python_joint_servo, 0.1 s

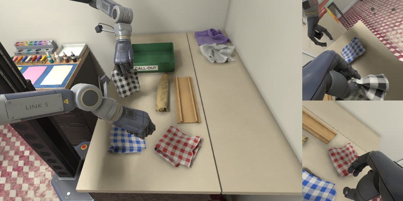R joints 65 75 -114 96 45 -38 53, 512 -251 127, -1 10 -99, 100 6 -1, 32, tips 15 23 125, 24 70 126, 6 70 125, -10 41 66, -22 40 59. L joints 39 64 -93 93 87 -61 -42, 422 33 162, 0 3 -100, 1 100 3, 0, tips 14 -35 124, 24 -49 125, 3 -47 125, -10 -43 56, -22 -42 51. Torso joints 807. Base. Camera 602 -631 641, -8 71 -70, 100 4 -7
right.servo_j([1.130, 1.316, -1.983, 1.682, 0.792, -0.661, 0.927])
right.gripper.move(0.032)
right.move_thumb(0.015, 0.023, 0.125)
right.move_index(0.024, 0.070, 0.126)
right.move_middle(0.006, 0.070, 0.125)
right.move_ring(-0.010, 0.041, 0.066)
right.move_little(-0.022, 0.040, 0.059)
left.servo_j([0.686, 1.113, -1.619, 1.623, 1.512, -1.064, -0.741])
left.gripper.move(0.000)
left.move_thumb(0.014, -0.035, 0.124)
left.move_index(0.024, -0.049, 0.125)
left.move_middle(0.003, -0.047, 0.125)
left.move_ring(-0.010, -0.043, 0.056)
left.move_little(-0.022, -0.042, 0.051)
torso.move(0.807)
base.move(0.000, 0.000, 0.000)

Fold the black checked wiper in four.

right.servo_j([1.130, 1.317, -1.983, 1.682, 0.792, -0.662, 0.927])
right.move_thumb(0.015, 0.022, 0.124)
right.move_middle(0.006, 0.071, 0.126)
right.move_little(-0.021, 0.040, 0.059)
left.servo_j([0.738, 1.125, -1.632, 1.637, 1.536, -1.077, -0.775])
left.move_thumb(0.017, -0.055, 0.117)
left.move_index(0.021, -0.041, 0.122)
left.move_middle(0.005, -0.038, 0.121)
left.move_ring(-0.011, -0.043, 0.056)
left.move_little(-0.021, -0.041, 0.051)
